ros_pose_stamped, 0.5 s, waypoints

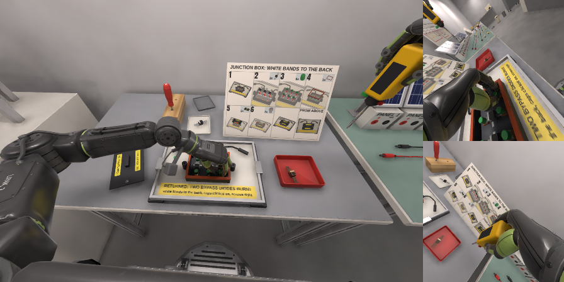R 455 -379 331, 0 0 -100, 94 34 0, 36, tips 16 21 124, 21 72 126, 3 72 125, -13 67 121, -28 67 109. L 364 -5 28, 1 -19 -98, -1 98 -19, 3, tips 15 -39 123, 25 -57 125, 5 -57 125, -10 -40 59, -21 -40 53. Base. Head 4 48. Camera 101 3 480, 66 4 -75, 7 -100 0
right_pose: {position: {x: 0.4547, y: -0.3788, z: 0.3307}, orientation: {x: -0.574, y: -0.819, z: 0.001, w: 0.002}}
right_gripper: {position: 0.0359}
right_thumb: {thumb_x: 0.0161, thumb_y: 0.0207, thumb_z: 0.1242}
right_index: {index_x: 0.0212, index_y: 0.0715, index_z: 0.1257}
right_middle: {middle_x: 0.0034, middle_y: 0.0718, middle_z: 0.1252}
right_ring: {ring_x: -0.0126, ring_y: 0.0671, ring_z: 0.1214}
right_little: {little_x: -0.0277, little_y: 0.0673, little_z: 0.1094}
left_pose: {position: {x: 0.3640, y: -0.0050, z: 0.0279}, orientation: {x: -0.007, y: 0.995, z: -0.096, w: 0.004}}
left_gripper: {position: 0.0027}
left_thumb: {thumb_x: 0.0155, thumb_y: -0.0391, thumb_z: 0.1233}
left_index: {index_x: 0.0246, index_y: -0.0567, index_z: 0.1254}
left_middle: {middle_x: 0.0053, middle_y: -0.0570, middle_z: 0.1250}
left_ring: {ring_x: -0.0098, ring_y: -0.0402, ring_z: 0.0592}
left_little: {little_x: -0.0213, little_y: -0.0397, little_z: 0.0531}
base: {forward: 0.0000, left: 0.0000, turn_left: 0.000}
head: {pan: 0.065, tilt: 0.844}

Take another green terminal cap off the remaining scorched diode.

right_pose: {position: {x: 0.4545, y: -0.3787, z: 0.3317}, orientation: {x: -0.574, y: -0.819, z: 0.001, w: 0.002}}
right_gripper: {position: 0.0209}
right_thumb: {thumb_x: 0.0170, thumb_y: 0.0547, thumb_z: 0.1123}
right_index: {index_x: 0.0208, index_y: 0.0520, index_z: 0.1202}
right_middle: {middle_x: 0.0032, middle_y: 0.0597, middle_z: 0.1213}
right_ring: {ring_x: -0.0120, ring_y: 0.0632, ring_z: 0.1204}
right_little: {little_x: -0.0276, little_y: 0.0672, little_z: 0.1094}
left_pose: {position: {x: 0.3624, y: 0.0173, z: 0.0559}, orientation: {x: -0.007, y: 0.995, z: -0.097, w: 0.005}}
left_gripper: {position: 0.0000}
left_thumb: {thumb_x: 0.0164, thumb_y: -0.0539, thumb_z: 0.1184}
left_index: {index_x: 0.0220, index_y: -0.0474, index_z: 0.1217}
left_middle: {middle_x: 0.0053, middle_y: -0.0489, middle_z: 0.1213}
left_ring: {ring_x: -0.0098, ring_y: -0.0412, ring_z: 0.0565}
left_little: {little_x: -0.0216, little_y: -0.0417, little_z: 0.0506}
base: {forward: 0.0001, left: 0.0002, turn_left: 0.000}
head: {pan: 0.068, tilt: 0.843}
